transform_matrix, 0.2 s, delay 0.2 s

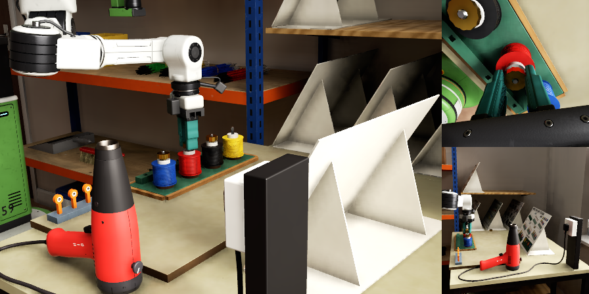R 721 82 112, 0 0 -100, 91 -41 0, 28. Base. Camera 1597 -908 484, -59 76 -28, 79 61 -3
matrix: 0.411 0.911 0.001 0.721 0.911 -0.411 0.004 0.082 0.004 -0.001 -1.000 0.112; gripper: 0.028
base: 0.000 0.000 0.000

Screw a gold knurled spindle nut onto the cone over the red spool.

matrix: 0.912 0.409 0.004 0.721 0.409 -0.912 0.003 0.081 0.005 -0.001 -1.000 0.111; gripper: 0.000
